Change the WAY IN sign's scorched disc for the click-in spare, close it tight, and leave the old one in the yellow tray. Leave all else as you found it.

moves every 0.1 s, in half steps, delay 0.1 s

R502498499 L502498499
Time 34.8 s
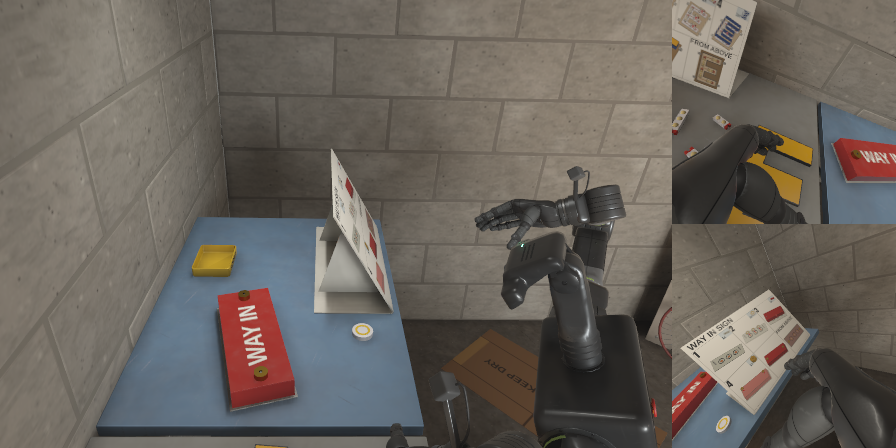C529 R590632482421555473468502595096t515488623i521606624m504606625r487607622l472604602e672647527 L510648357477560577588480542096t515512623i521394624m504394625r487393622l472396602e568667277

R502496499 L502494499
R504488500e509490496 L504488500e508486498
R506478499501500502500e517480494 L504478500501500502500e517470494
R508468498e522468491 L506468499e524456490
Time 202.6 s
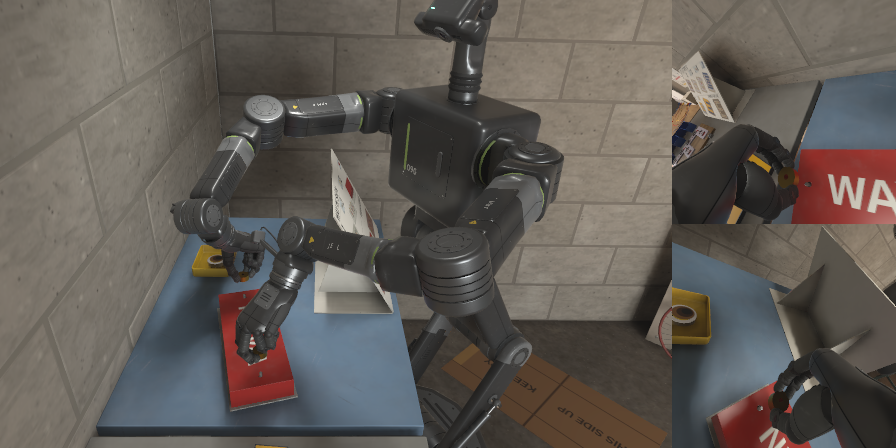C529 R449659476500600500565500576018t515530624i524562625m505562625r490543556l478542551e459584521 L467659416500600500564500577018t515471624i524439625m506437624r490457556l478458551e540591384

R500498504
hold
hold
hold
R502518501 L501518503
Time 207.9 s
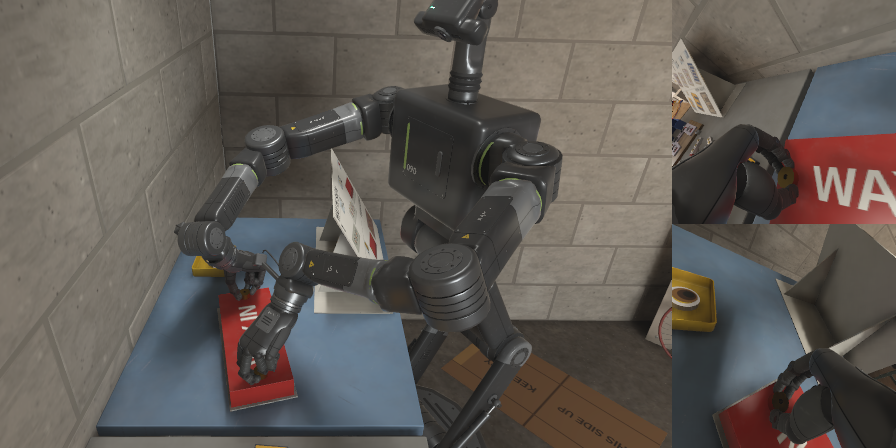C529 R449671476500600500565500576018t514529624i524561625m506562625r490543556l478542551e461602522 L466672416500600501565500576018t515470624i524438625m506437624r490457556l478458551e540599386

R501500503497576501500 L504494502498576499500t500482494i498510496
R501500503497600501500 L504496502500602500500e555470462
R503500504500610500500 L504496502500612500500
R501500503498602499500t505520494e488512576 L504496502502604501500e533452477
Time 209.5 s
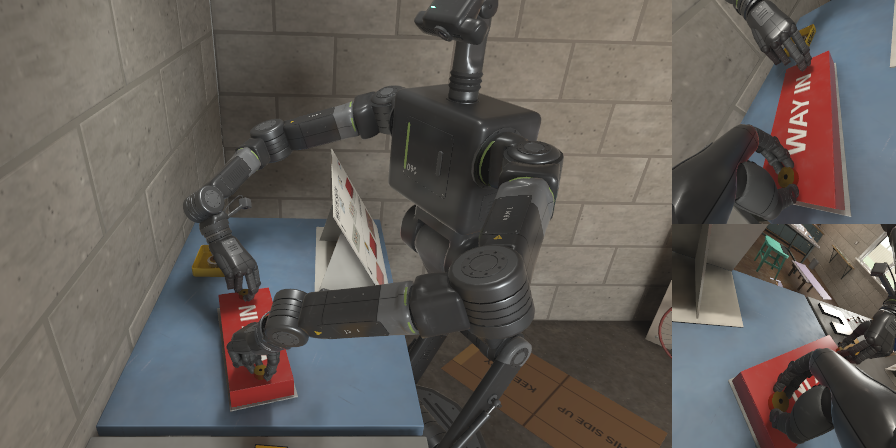C529 R449671476500600500571501430018t514529624i524561625m506562625r489543556l478542551e459608559 L467672416501600500571499430018t515470624i523438625m506437624r490457556l478458551e552594378

R502500505499594502500 L502494501502594501500t499482495i499510497
R502500505498590499500 L501494503502590501500
R503500506498586499500 L501494503500586500500
R504500505500582500500e516514534 L501494503500582500500
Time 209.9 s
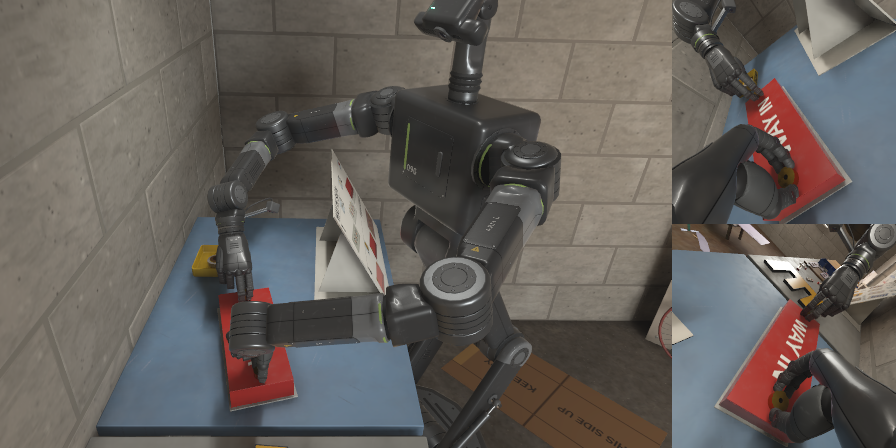C529 R449672476500600500519500402018t515530624i524562625m506563625r490543556l478542551e461607571 L467672416501600500519500402018t515471624i524439625m506437624r490457556l478458551e543604385

R505500503500582500500e527550526 L501494503500582500500
R505500503499578502500e533570515 L501494503499578502500
R504500505499552502500 L501494503497552501500
R504498502499524502500 L501494503498524499500
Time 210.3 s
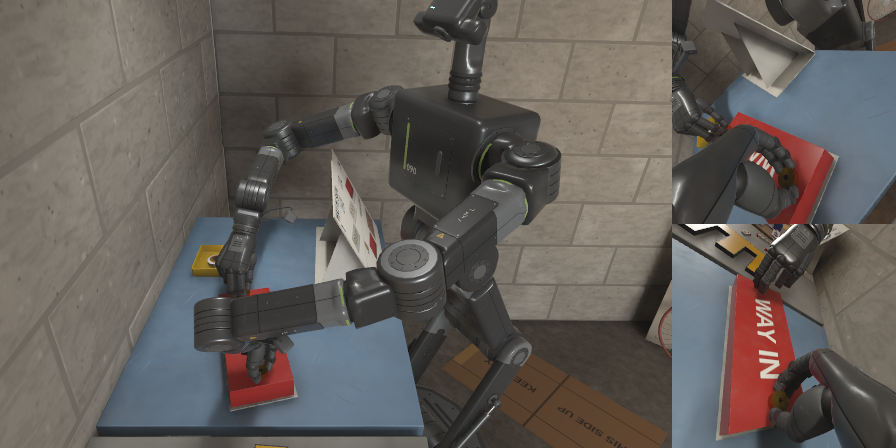C529 R449672476499600500467500406018t516530624i524562625m507563625r489543556l478542551e465614577 L467672416500600501467501406018t514471624i524439625m506437624r490457556l478458551e530604397

R504498502 L501494503498506499500
R504500502500500500500
hold
hold
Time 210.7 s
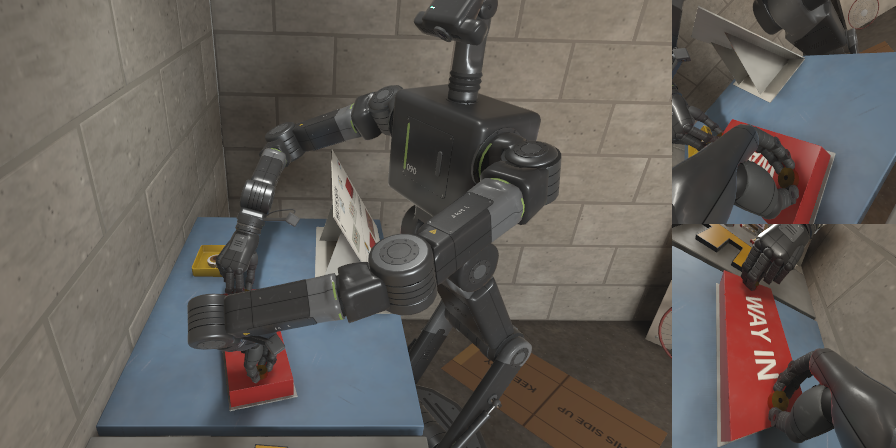C529 R449672476499600500462499408018t516530624i524562625m507562625r489543556l478542551e466616577 L467672416501600501462501408018t514471624i524439625m506437624r490457556l478458551e527604401

R504498502
L504496502500500500500
Lt501481494i498508497
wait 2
Rt502512497i498492498m500494498 L501496503t500488497i499505499m500506498
R504500502500498500500t500502500i500499500m500499500 L501494503499498502500t500498500i500501500m500501500
R504500502500496500500t500499500i500501500m500501500 L501494503499496502500t500501500i500499500m500499500
R504500502500488500500t500499500i500501500m500501500 L502496501500488500500t500501500i500499500m500499500
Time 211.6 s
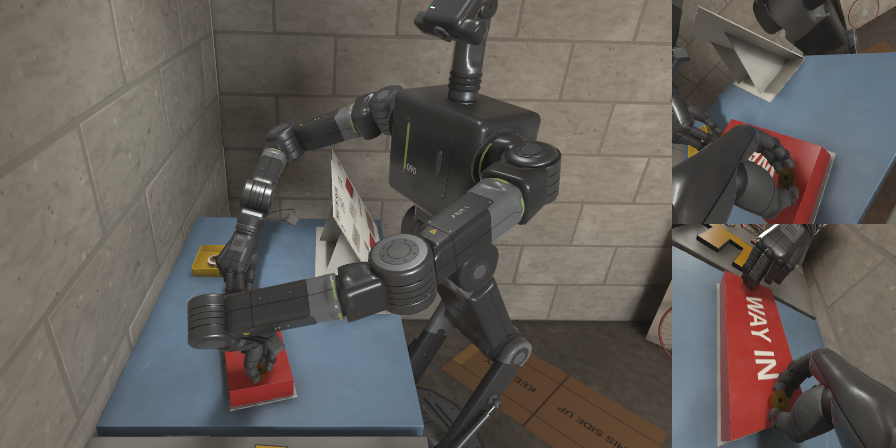C529 R449671476499600500462499407019t516529624i524563626m507563625r489543556l478542551e466616577 L467672416501600500462501407019t515472625i524439625m507437625r490457556l478458551e527604400

R504500500502464501500t500498500i500502500m500502500e482464495 L502498501500464500500t500501499i500498499m500498499
R504500500503438499500t500497500i500502500e473442487 L503498499500438500500t500502500i500498500m500497500
R500498500502424501500t500496500i500505499m500504499r500498502l501499502 L504498497500424500500t500503499i500494500m500496500r500501502l500501502
R500496500500418500500m500504499r500497504l500499503 L504498497500418500500i500494501r500503504l500501503
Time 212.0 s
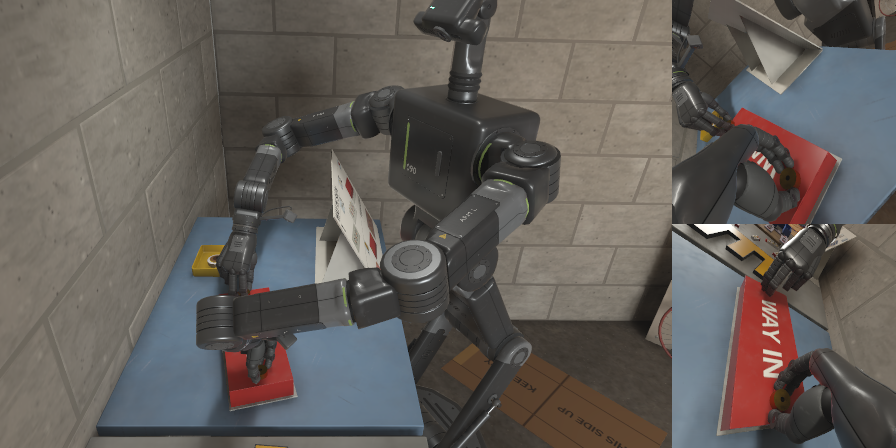C529 R449672477499600501483501401024t516527624i525566626m506567626r489543556l478542551e464610576 L466672416501600500483500401024t515475624i524436625m507434624r490457556l478458551e532605395

R501496498498416499500t499498500i499503500r500498507l500499503 L504500500499416502500t500501500m500497501r500502506l501502506e574498443
R501494498498414499500m500501500l501498505 L504498500499414502500r500501504l501501504
R503496499498412499500r500499504l501498505 L504498502499414502500l500500503e561476456
R503496499500412500500r500500502l500500503 L503498499500412500500r500500502l500500502
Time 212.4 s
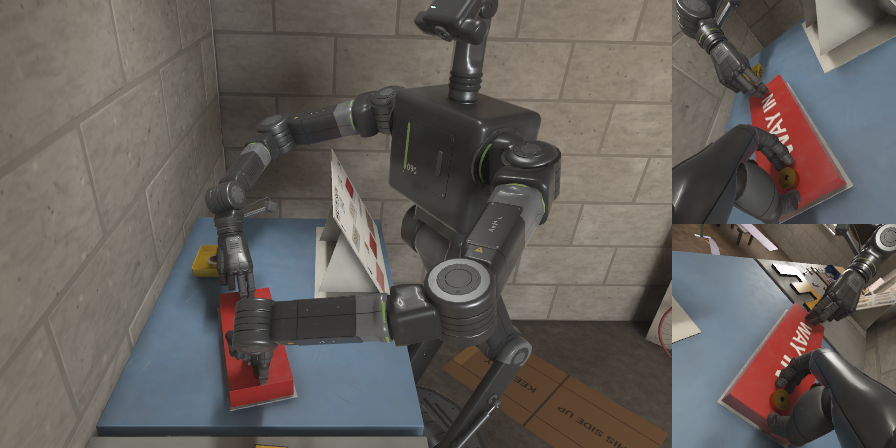C529 R449672476499600501538501408031t515524624i524570625m506570625r490540562l478540555e461609569 L467672416501600499539499408031t514477624i524431625m507431625r490460562l478460556e546604383

R503496499500418500500r500500502l500500502e488498425 L502498501500418500500r500500502e533456472
R500496500500428500500 L502498501502428501500r500500502l501500502
R502498501500434500500r500500502 L501496503501434503500r500500502
R502500501502436501500l501500501 L504498502500436500500r500500502l500500501e510490494
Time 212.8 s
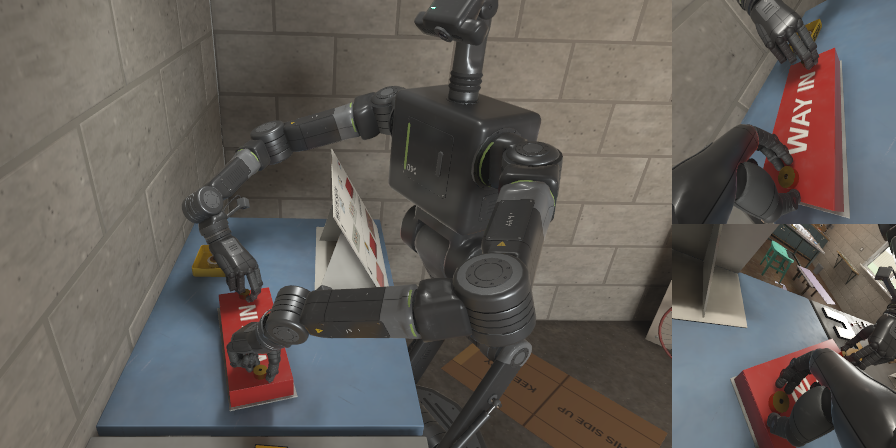C529 R449671476500600500581500441032t515524624i524570626m506570625r490540565l478539558e459609556 L467672416501600499581499441031t514477624i524431626m507430625r490460564l478460558e553596377

R502498501502434501500 L504498505500434500500l500501501e517528498
R502498501502430501500 L504500502500428500500e520564504
R502498501502426501500 L500498500499424502500e516582513
R502498501502412501500 L498496499499412502500e500584525
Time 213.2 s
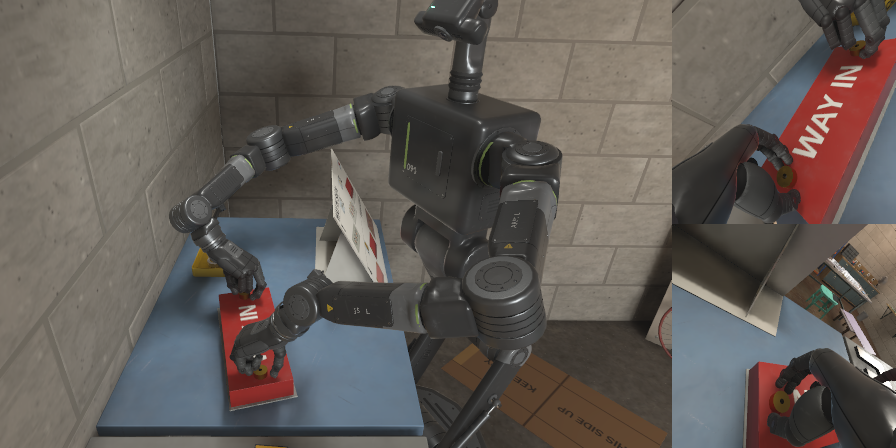C529 R449672476500600500598500483032t515524624i524570626m506570625r490540566l479539559e458608543 L467672416501600500598499482031t514477624i524431626m507430625r490460566l478461560e557600377

R502498501500398500500 L498496499497396501500
R502498501500386500500 L500496500497384501500
R501498503502384501500e513478434 L499498502497382501500
R499496502502414501500 L501498503498414499500
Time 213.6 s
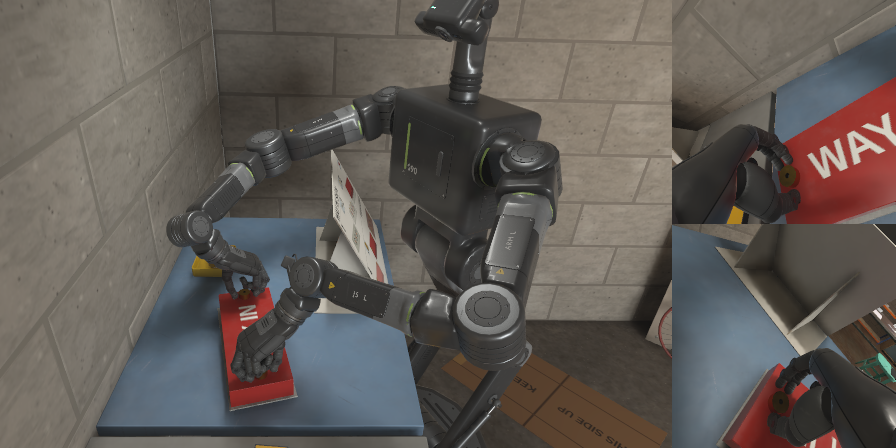C529 R449672476500600499588500547032t515524624i524570626m506570625r490540566l479539559e460606528 L467672416501600500588499547031t514477624i524431626m507430625r490460566l478461560e554614383

R502498501502456501500 L502498505498456499500
L504498502
hold
R502498501 L502498501
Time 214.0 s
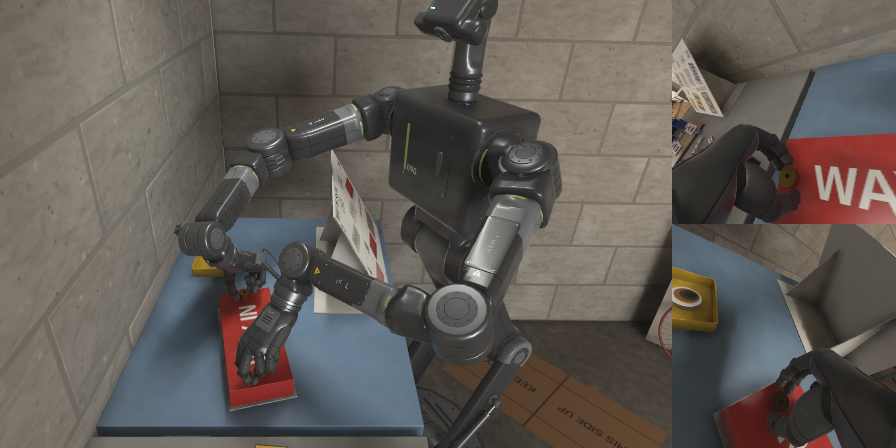C529 R449672476500600500564500577032t515524624i524570626m506570625r490540566l479539559e461603523 L467671416500600500564500577031t514477624i524431626m507430625r490460566l478461560e547618389

Rt500504500i500495500m500497501 Lt501495500i500504500m500504500
R499498502498502499500t500505500i500494500m500496501 Lt501494500i500506500m500505500
R500498500497504501500t500505500i500494500m500495500 L501500503500502500500m500505500
R502498501499506502500t500505500i500495500m500494500 L501500503500506500500t500495500i500505500m500505500
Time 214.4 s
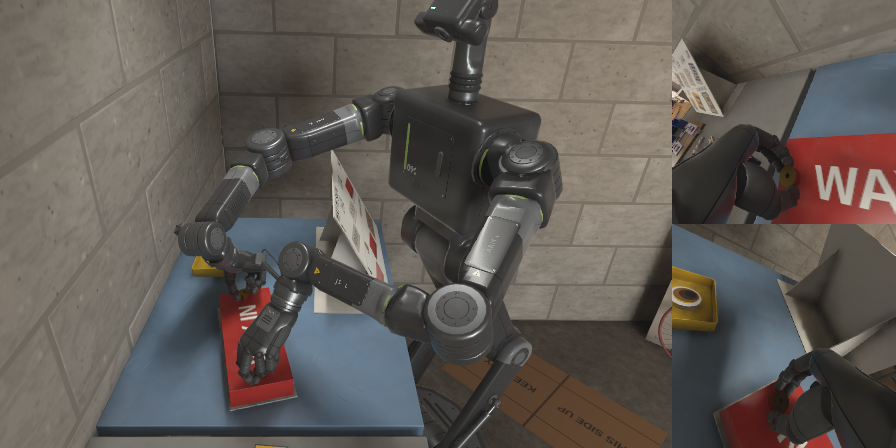C529 R449672476500600500564500577024t515527625i524565626m506567626r490540566l479539559e461603523 L467672416500600500564500577023t515472625i524435626m506434625r490460566l478461560e547618389

R504498502500510500500t501505499i500497499m500497499 L502498501500510500500t500495499i499503499m500502499
R501498503500516500500t501512496i499493497m500495497r500500497l500500498 L502498501500516500500t501487496i498506498m500505498r500500497l501499498
R501498503500532500500t502520493i498490497m499492496 L502498501500530500500t502479493i498510496m499508496
R501498503500564500500t503521493i498490497r500500497l501500497 L501498503500564500500t502480493r500500497l501500497
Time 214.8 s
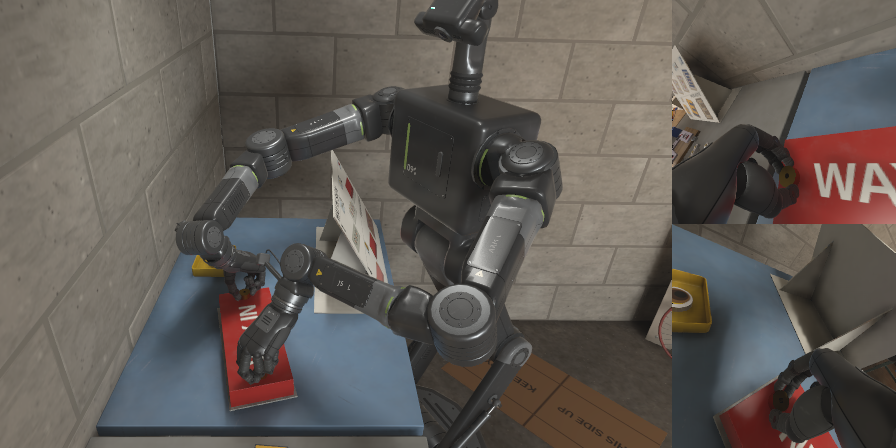C529 R449672476499600500571501571020t514529624i524563625m506564625r490540565l479539558e461604523 L467672416501600500570500571019t515470624i523436625m506436625r490460564l479461559e548618388

R503498504498594499500i498489497m499492497r500500497e489514549 L501498503500594500500t502479493i499512496m499509496r500500497l500500498e551462457
R503498504498608499500m500492497l501501498 L502498501500608500500m500508497l500500498
R504498502498608499500r500500497l500500498 L501498503502608501500r500500497l500500498e535448465
R502498501498594499500t504521493r500500497l500500498 L503498504502594501500r500500497l501499498
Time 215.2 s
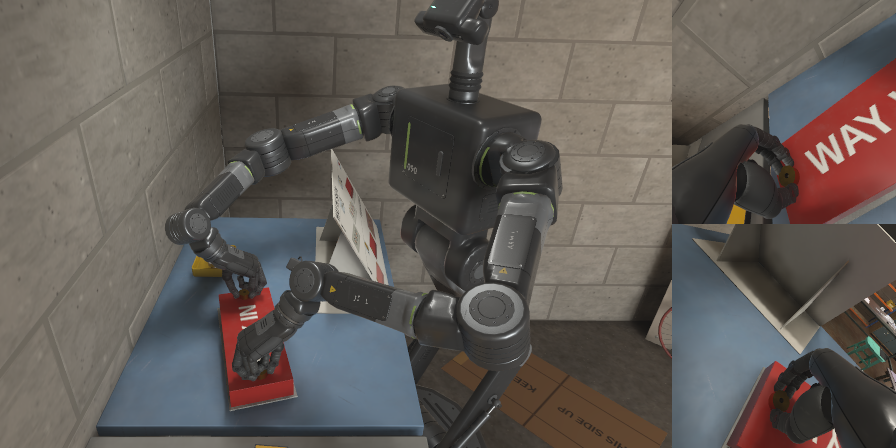C529 R449672476499600500599501517018t514530624i524563625m506562624r490540562l479540556e460606532 L467672416501600499598499517018t515469624i524436625m506437624r490460561l479460556e556612381

R502496501498582499500 L503498504502582501500e501456485
R502498501498574499500r500501497l500501498e497506573 L501498503502574501500t502480493r500499497l500499498
R504498502497574501500 L501498503502574501500
R503498504499572502500 L501498503500572500500
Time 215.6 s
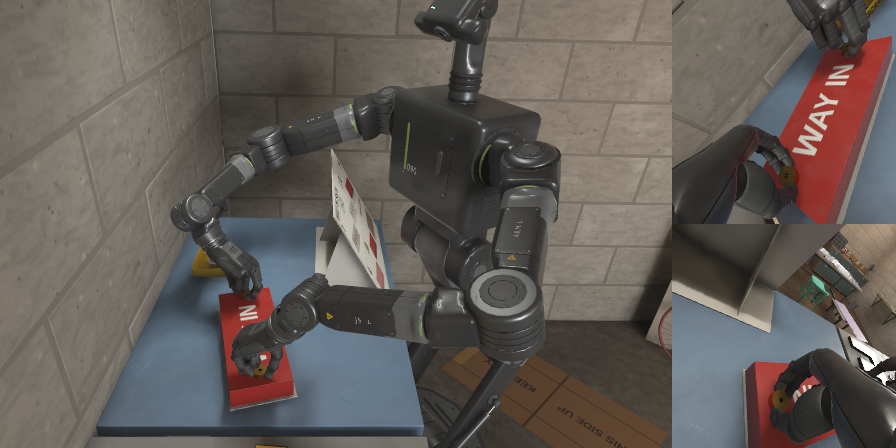C529 R449672476500600500592500462018t515530624i524563625m506562624r490540558l478540553e458609547 L467672416501600499593499463018t514469624i524436625m506437625r490459558l479459553e558603377

R504498502500574500500r500501498l500501498 L501496503500576500500r499499499l500499498
R502498501498582499500e509498575 L501496503502584501500e466544529
R502498501497594501500 L503498504502596501500
R504498502497598501500m500493497r500502499 L503498504502598501500r500498499
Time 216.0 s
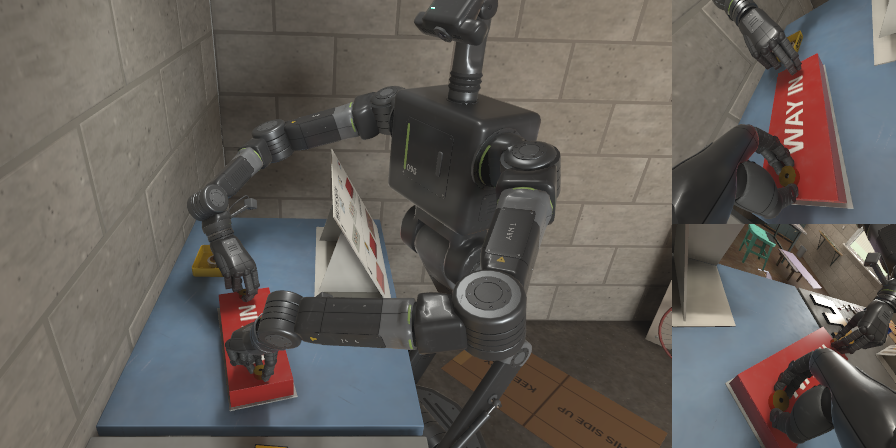C529 R449672476499600500560501420018t514530624i524563625m506562624r490541556l478542551e459609561 L466672416501600499561499421018t515470624i524436625m506437624r490458557l478458551e554606380

R501498503498592499500 L503496504500592500500
R504498502498586499500 L503496504501586498500
R504498500500584500500e518522530 L503498504501586498500
R504498500500582500500e530560521 L504498505500586500500
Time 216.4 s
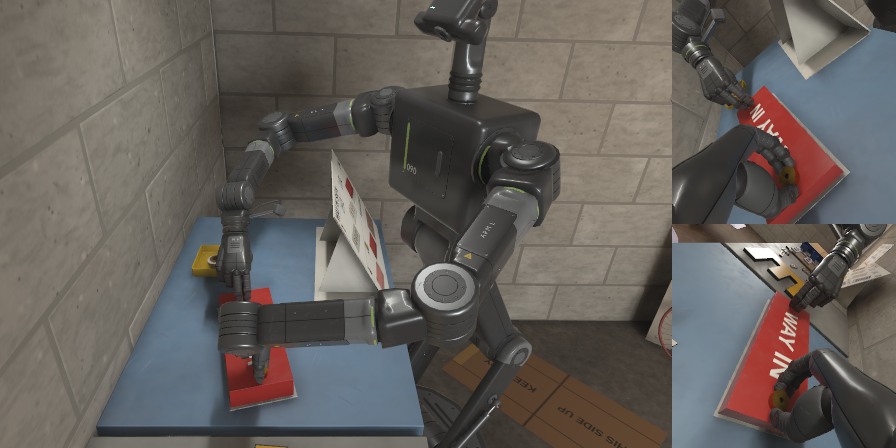C529 R449672476499600500502500400018t514530624i524563625m506563624r490543556l478542551e462607574 L466672416500600500504500400018t515470624i524437625m506437624r490457556l478458551e541609389

R503498499498572499500e534574509 L504496505498574499500
R502498501499546502500 L505496503498544499500
L504496502498518499500
R503498499502504501500
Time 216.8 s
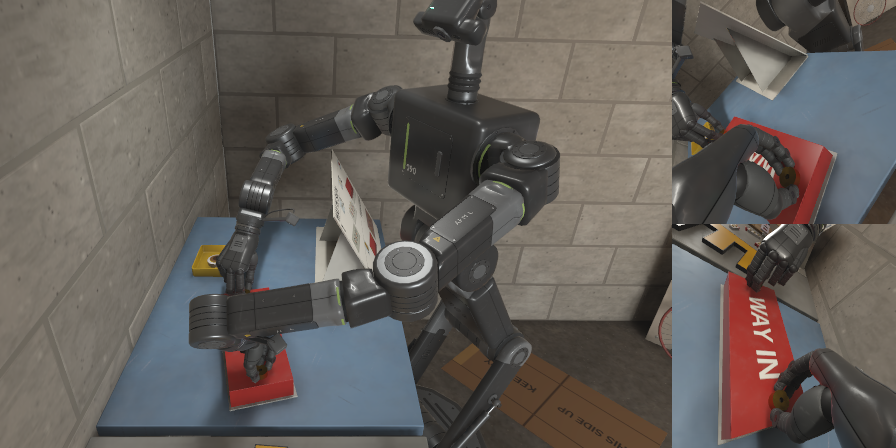C529 R449672476499600499463499407018t514530624i524563625m506563624r490543556l478542551e467617577 L466672416500600500464500407018t515471624i524437625m506438624r490457556l478458551e528607400

hold
Rt503518495i499490497m500494498 Lt502481494i498509498m500505498
Rt501507498i499496499m500497499 Lt501492498i499504499m500502499
R502498501500498500500t500499500i500501500m500501500 L504496502498498499500t500501500i500499500m500499500
R502498501500496500500t500499500 L504498502498496499500t500501500m500499500
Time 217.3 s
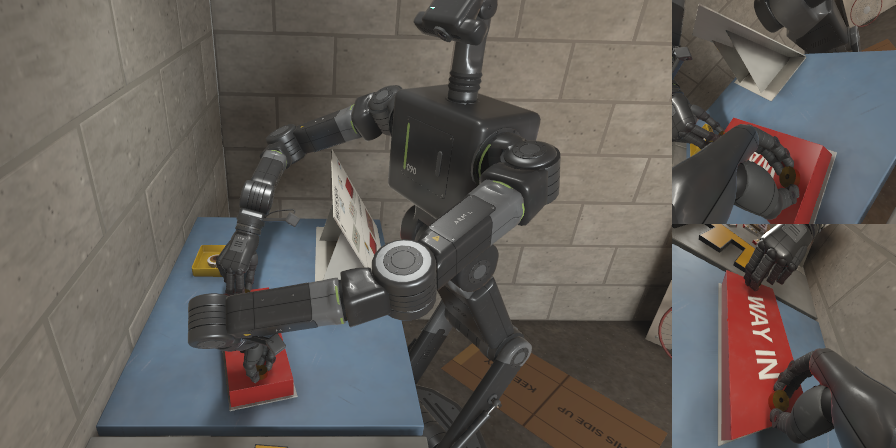C529 R449672476499600500463500407019t514529624i524564626m507563625r490543556l478542551e467618577 L466672416500600500463500407019t515471624i524437625m506438624r490457556l478458551e527607401

R502498501500492500500t500499500i500502500m500502500 L504498500498492499500t500501500i500498500m500498500
R502498501500468500500t500498500i500502500m500502500e488478496 L504498500500468500500t500501500i500498500m500497500
R502498501501440498500t500496500i500504500m500504500 L504498500500438500500t500503500i500496500m500496500
R500498500500420500500m500504500 L504498497500418500500
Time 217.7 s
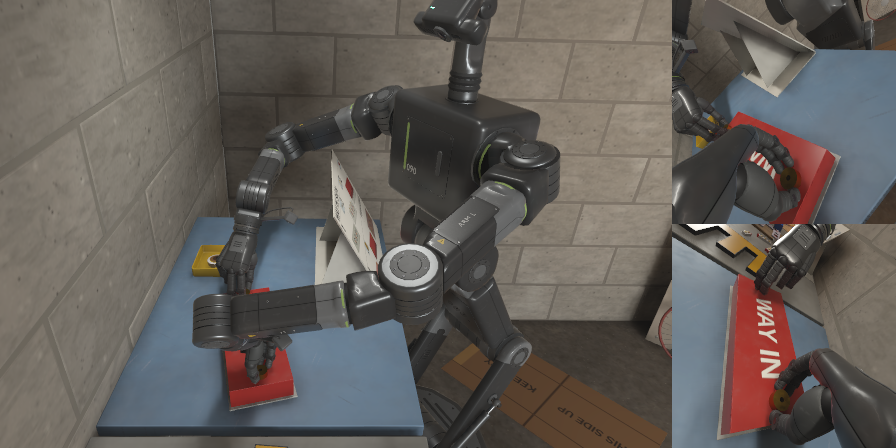C529 R449672476500600500477500403025t514527624i524567626m506566625r490543556l478542551e466616577 L466672417500600500477500403025t515475625i524435625m506435624r490457556l478458551e530608399

R503498499500412500500i500502500 L504498497500412500500e582510437
R503496499499410502500i500502500m500501500r500499502l500499501 L504498497499410502500m500499500r500501501l500501501
R504494497500410500500t501500500i500501500r500496503l501497503 L503498499499410502500i500499500m500498500r500500503
R503496499500410500500t501500500r500499505l501498505 L503498499499410502500m500498501r500501504l501502505
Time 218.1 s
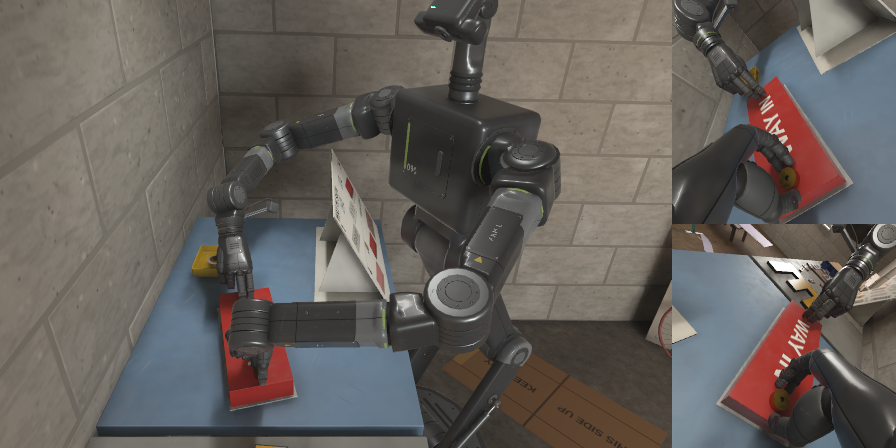C529 R449672476499600500535500406031t514524624i524570626m506569625r490542557l478541551e463612572 L466672416501600499535499406029t515476625i524432625m506433624r490457556l478459551e545610386

R503498499500410500500r500499504 L503498499500410500500i500499500r500503505l500501503e559482463
R502498501500412500500m500501500r500501505l500500502 L504498500500412500500r500502506l500501503
R502498501500416500500r500499505l500501503 L504498502501416503500m500499500r500500504l500501504e536498483
R502498501500418500500 L503496504501418503500r500499503e534536500
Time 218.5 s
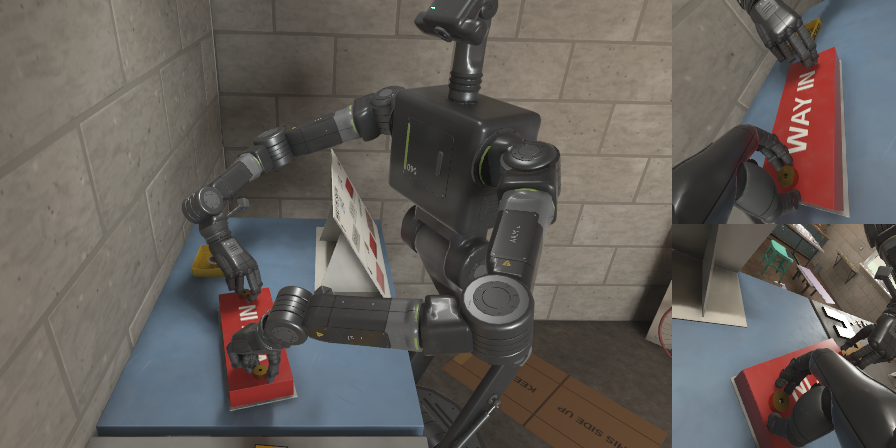C529 R449672476500600500582500442031t515524624i524570626m506570625r490541562l478539556e460613558 L467672416502600499582498442031t515477625i524431625m506431625r490460563l478460555e556607379

R502498501502414501500r500500502l500500503 L502498505500414500500r500500502l501500503e529572518
R502498501502406501500r500500501e498474403 L499498502500406500500l501500502e515584531
R500498500502398501500 L500498500499396502500r500501501
R500498500501390503500 L501498498497388501500
